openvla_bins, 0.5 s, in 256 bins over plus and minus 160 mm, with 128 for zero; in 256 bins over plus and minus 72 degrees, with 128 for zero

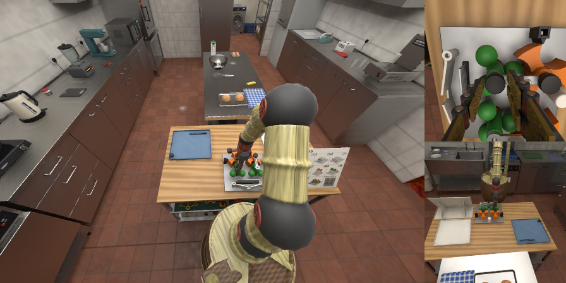R 177 155 936, 0 63 78, -6 -78 63, 37. Base. Camera 1792, 0 -63 -78

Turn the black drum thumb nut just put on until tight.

128 128 128 128 65 49 72 128 128 128
